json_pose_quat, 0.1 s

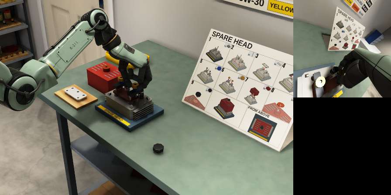R 733 129 139, -1 0 -100, 75 -66 -1, 17, tips 20 39 148, 31 74 149, 8 74 149, -13 48 73. Base. Camera 111 -810 785, 49 69 -53, 81 -58 0
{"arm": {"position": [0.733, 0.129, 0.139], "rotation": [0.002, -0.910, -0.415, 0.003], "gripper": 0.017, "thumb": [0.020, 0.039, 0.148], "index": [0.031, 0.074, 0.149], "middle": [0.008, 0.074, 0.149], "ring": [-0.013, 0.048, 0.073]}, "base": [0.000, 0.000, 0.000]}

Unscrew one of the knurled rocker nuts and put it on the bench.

{"arm": {"position": [0.733, 0.129, 0.140], "rotation": [0.001, -0.834, -0.552, 0.001], "gripper": 0.001, "thumb": [0.021, 0.056, 0.142], "index": [0.029, 0.064, 0.146], "middle": [0.007, 0.065, 0.145], "ring": [-0.013, 0.049, 0.071]}}
